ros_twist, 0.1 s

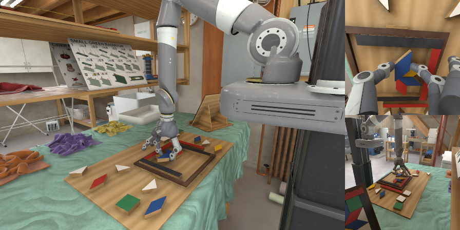R 449 -24 865, 5 -1 -100, 100 -8 5, 38, tips 0 -32 176, 30 116 164, 0 29 178, -30 116 164. Base. Camera 37 599 1259, 50 -83 -26, -86 -51 -2

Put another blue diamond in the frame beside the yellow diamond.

twist: {linear: {x: 0.008, y: -0.004, z: -0.019}, angular: {x: 0.00, y: 0.00, z: 0.00}}
gripper: {position: 0.023}
thumb: {thumb_x: 0.000, thumb_y: 0.000, thumb_z: 0.000}
index: {index_x: 0.000, index_y: 0.000, index_z: 0.000}
middle: {middle_x: 0.000, middle_y: 0.000, middle_z: 0.000}
ring: {ring_x: 0.000, ring_y: 0.000, ring_z: 0.000}
cmd_vel: {linear: {x: 0.000, y: 0.000}, angular: {z: 0.00}}
